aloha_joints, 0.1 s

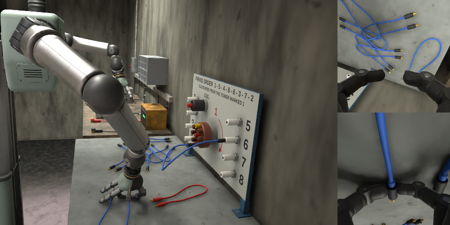R joints 61 54 -112 101 -32 -5 -45, 378 -197 2, -2 41 -91, -99 13 8, 9, tips 0 -16 127, 23 100 131, 0 10 129, -23 100 131. L joints 120 90 -129 110 -64 12 22, 442 428 255, 20 -34 -92, 1 94 -35, 24, tips 0 22 129, 23 -103 129, 0 -20 130, -23 -103 129. Torso joints 927. Base. Camera 224 -1206 602, 28 93 -23, 96 -27 6
[2.100, 1.575, -2.252, 1.919, -1.112, 0.204, 0.388, 0.19, 0.000, 0.022, 0.129, 0.023, -0.103, 0.129, 0.000, -0.020, 0.130, -0.023, -0.103, 0.129, 1.067, 0.946, -1.958, 1.763, -0.558, -0.080, -0.781, 0.07, 0.000, -0.016, 0.127, 0.023, 0.100, 0.131, 0.000, 0.010, 0.129, -0.023, 0.100, 0.131, 0.927, 0.000, 0.000, 0.000]

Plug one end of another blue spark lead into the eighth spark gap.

[2.100, 1.574, -2.251, 1.919, -1.113, 0.205, 0.389, 0.19, 0.000, 0.022, 0.129, 0.023, -0.103, 0.129, 0.000, -0.019, 0.130, -0.023, -0.103, 0.129, 1.061, 0.942, -1.961, 1.756, -0.554, -0.077, -0.783, 0.00, 0.000, 0.001, 0.117, 0.023, 0.093, 0.137, 0.000, -0.016, 0.109, -0.023, 0.094, 0.136, 0.926, 0.000, 0.000, 0.000]
